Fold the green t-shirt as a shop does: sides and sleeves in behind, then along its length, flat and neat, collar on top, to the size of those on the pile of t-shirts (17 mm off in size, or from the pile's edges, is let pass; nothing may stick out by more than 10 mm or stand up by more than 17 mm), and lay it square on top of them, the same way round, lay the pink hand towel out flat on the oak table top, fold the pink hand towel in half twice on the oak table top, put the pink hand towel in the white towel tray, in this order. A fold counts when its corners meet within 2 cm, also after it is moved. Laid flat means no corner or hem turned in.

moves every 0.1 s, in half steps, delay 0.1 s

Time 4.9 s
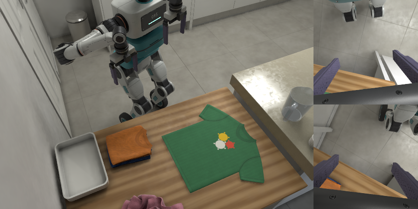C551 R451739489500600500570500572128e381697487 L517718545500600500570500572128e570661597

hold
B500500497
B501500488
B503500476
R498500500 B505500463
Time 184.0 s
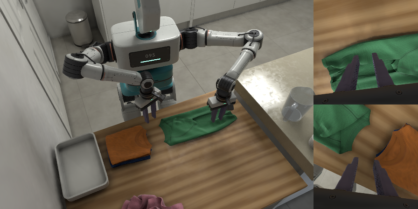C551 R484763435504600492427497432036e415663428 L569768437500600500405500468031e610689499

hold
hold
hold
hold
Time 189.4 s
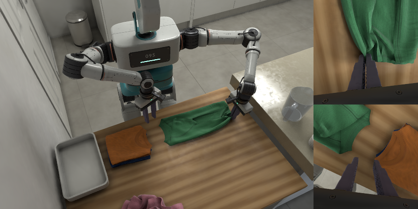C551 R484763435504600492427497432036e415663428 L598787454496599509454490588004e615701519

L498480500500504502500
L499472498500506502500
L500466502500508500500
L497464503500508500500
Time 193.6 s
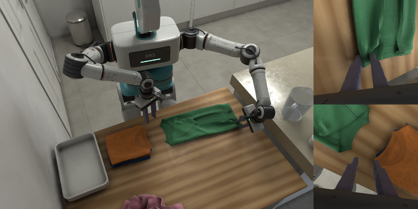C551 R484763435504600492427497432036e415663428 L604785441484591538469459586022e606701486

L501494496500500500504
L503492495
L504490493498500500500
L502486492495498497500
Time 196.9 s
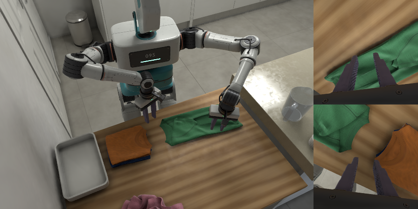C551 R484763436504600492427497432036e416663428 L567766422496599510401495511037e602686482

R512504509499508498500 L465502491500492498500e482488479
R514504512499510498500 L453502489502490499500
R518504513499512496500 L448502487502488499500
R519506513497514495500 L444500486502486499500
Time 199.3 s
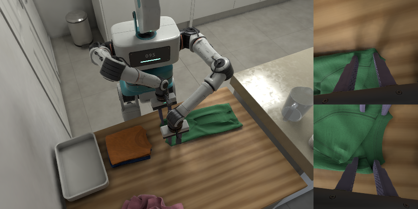C551 R506787447512598482404507472036e451670430 L515787417502599515404507471037e566691451

hold
L500506500500500500496
hold
L502506500500500500503
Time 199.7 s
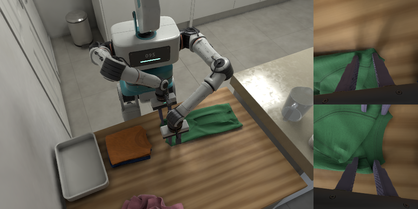C551 R506787447512598482404507472036e451670430 L514787417502599515404507471033e566692451

hold
hold
R500504500500498500497 L504506501
R502504500500498500504 L504506501500500498494
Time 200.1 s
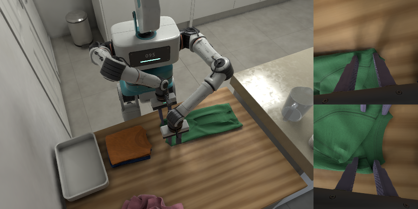C551 R506787447512598482404507472036e451670430 L514787417502599515404506471035e566691451

R504504501 L506506501
R504504501500500500496 L508506502502502500490
R506504501 L508506502
R506504501502500500495 L507506504500500498490
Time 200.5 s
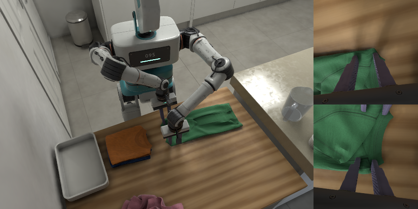C551 R506787447512598481404507471027e451670431 L515787417502599515404506472026e567692452

R506504501 L507506504500500498496
R506504501500500498496 L507506504502500499492
L510506502
R503504503500500500495 L508506502500500500496
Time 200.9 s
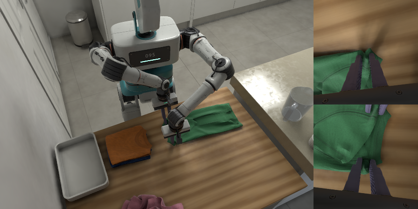C551 R507787447513597482404507472019e452670431 L516787417502599515404507472018e567691452

R505504503 L508506502
R506504501502500500496 L510504502502498500496
R506504501 L510504502502500499500
R504504501500500500494 L508506502500500498495
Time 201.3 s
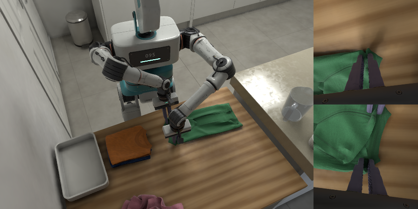C551 R508787448513598482404507472011e452670431 L517787417502599515404506471011e568691452

R504504501500500500494 L508504502500500498495
R503504503 L508504502
hold
hold
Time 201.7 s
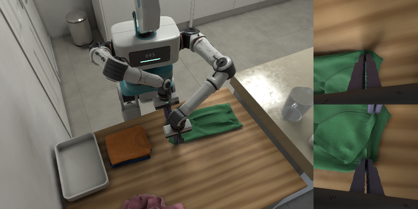C551 R509787448513598482404507472005e453671431 L518787417503599515404507471004e568691452

R502504500500500500490
hold
hold
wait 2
R500498500 L502498500
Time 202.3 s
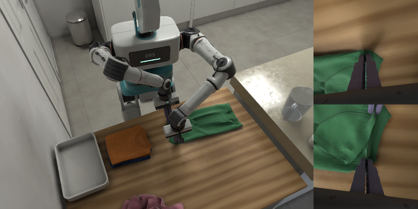C551 R509787448513597481404507472004e453671431 L518787417503599515404507471004e568691452

R498490500 L502492500
R496482499 L498482500
R494474499 L496472499
R490470498 L492470498
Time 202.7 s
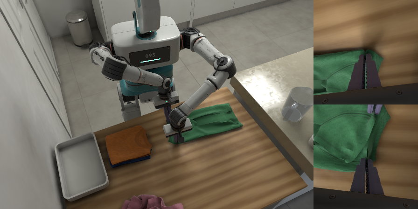C551 R509784448513597482404507472004e452669431 L518784417503599515404507471004e569690453

R487470495500498500500 L489470495
R483470494 L483470492500498500500
R481472493502498500500e468476503 L482472491
R480472491e467478502 L482472491500498498500
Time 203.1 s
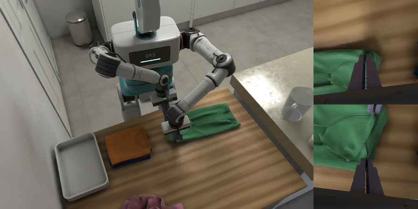C551 R506777447513597482405508471004e446665431 L515778416503599516405507471004e567687453

R479472493 L484472490
R481474493500498500500 L482474491
R483478494 L485478492500498500500
R487482495 L489482493
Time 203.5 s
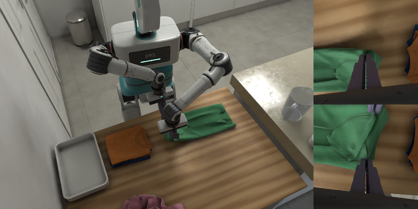C551 R502772445514598483405508470004e439661431 L511772415503599516405508470004e563685452

R491488496 L491486496
R494494499500500500500
R498498500
hold
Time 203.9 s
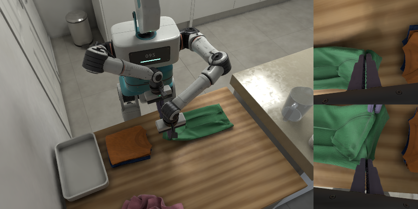C551 R500769444514598483405508470004e435659431 L510770414503599516405508469004e562684451

hold
R495498497 L495498497
R487494495 L487494493
R478490490 L478490490
R470486487500498502500 L472488487500498502500
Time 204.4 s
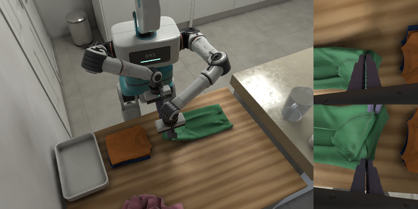C551 R498768443514597483405508470004e431659431 L508769413503599516405508469004e559684451

R466484486499498504500 L469486484499498504500
R465484483499500506500 L467484484
R463484483 L465482483497500503500
R463484485499498504500 L465482483497498503500
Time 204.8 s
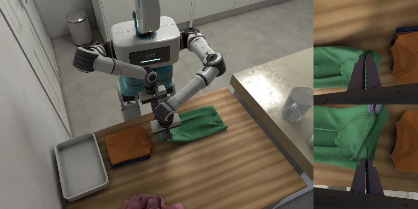C551 R491765440512598482405506469004e422657431 L501765410501599516405506469004e553684449

R463484485499498504500 L465484483497498503500
R463484483499498506500e462488511 L465484483499500504500
R463484483499498506500 L463484483499500506500
R463484485498500508500 L465484485497498505500
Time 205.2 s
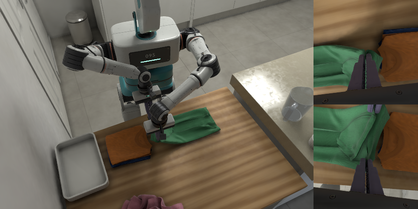C551 R484762437510598482405503468004e416656432 L494762406499599514405503468004e549684448

R463482485496500507500 L465484483496498507500
R463482485498498508500 L463482483496498507500
R465484483499498506500 L466484486499498506500
R469488484499500506500 L470486487499500506500
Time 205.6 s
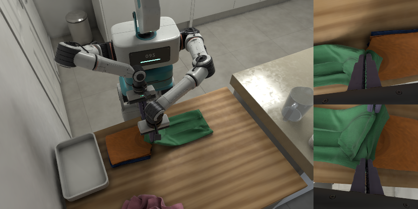C551 R476758433505598480406498467004e408654435 L486758403494599512406498467004e543684448

R476490490499500506500 L476490488
R483492494 L483494492497498503500
R491496496 L491496496
hold
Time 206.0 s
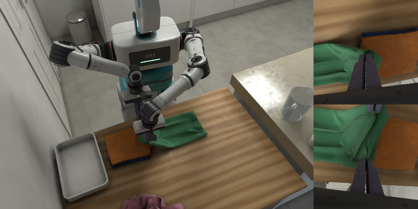C551 R470756431502598479406495466004e403654436 L481756401490599511406495466004e539685447

L500500500
hold
hold
L502500500
R502500500500498500500 L504500499 B500500499
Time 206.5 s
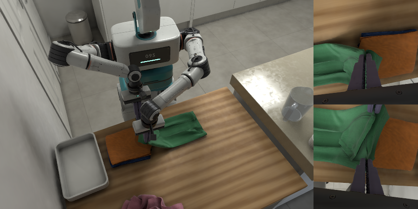C551 R470756430502598479406495466004e402654436 L481756400490599511406494466004e539685447

B500500497
R502500500 B500500496
R502500499 L502500500 B500500495
R504500499 L506500501500498500500 B500500494
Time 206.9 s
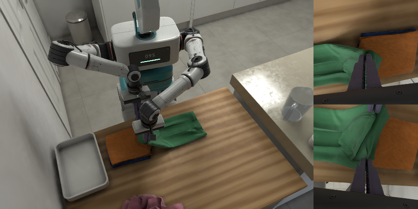C551 R469756431502598479406495466004e402654437 L480756400490599511406494467004e539684447

R506500499500498500500 L510500500 B500500493
R508498500 L511500498500498500500 B500500492
R508498500498496500500 L513500499500498500500 B500500490
R510500500 L514500501500496500500 B500500489
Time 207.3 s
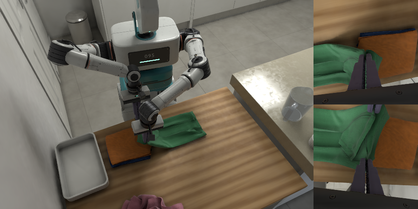C551 R469755430502598479406495468004e401655438 L479756400490599511406494467004e539684446

R512500500500496500500 L514500501500496500500 B500500488
R513500498500496500500 L518500500500496500500 B500500488
R513500498500494500500 L520500500500496500500e518488503 B500500487
R516500499500494500500 L520500500500494500500 B500500485
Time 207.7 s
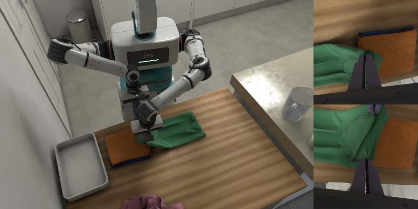C551 R468755431502598479405495468004e400655440 L479756400490599511405494468004e540684444

R516500499500496500500 L520498501500494500500 B500500484
R516500499500496500500 L524500502500494498500 B500500484
R518500499500494500500 L526500500500494500500 B500500483
R520500499500492500500 L528500500500494500500 B500500482
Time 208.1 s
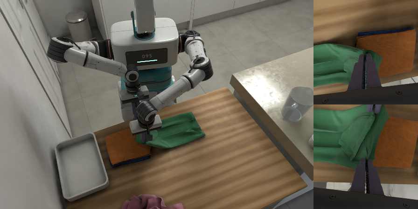C551 R467756431502598479405495469004e399655443 L477756400491599511405495468004e541681441

R522500499500492500500e521496496 L528500501500494500500 B500500481
R522500498500494500500 L528500501500494500500 B500500480
R522498498500494500500 L530500501500492500500 B500500479
R524500500500492500500 L532500500500492500500 B500500479
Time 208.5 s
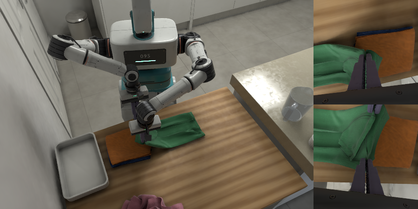C551 R467755431502598479405495469004e399654445 L477756400491599511405494469004e542681438

R524500499500492500500 L534500500500492500500 B500500478
R526500497500492500500 L536500500500492500500 B500500478
R528500497500492500500 L536500501500492500500 B500500477
R528500498500490500500 L538500500500490500500 B500500477
